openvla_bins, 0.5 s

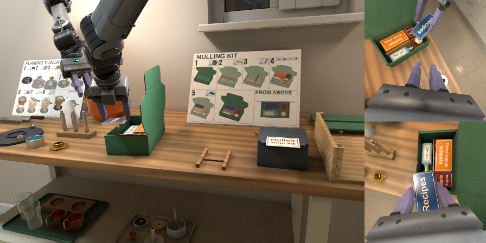R -195 -19 794, 0 71 71, 100 -5 5, 57. L -327 -101 908, 41 88 -24, -80 22 -56, 25. Base. Camera 336, -6 -95 -30

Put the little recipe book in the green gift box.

158 113 204 155 166 100 141 128 128 128 128 128 128 67 128 128 128
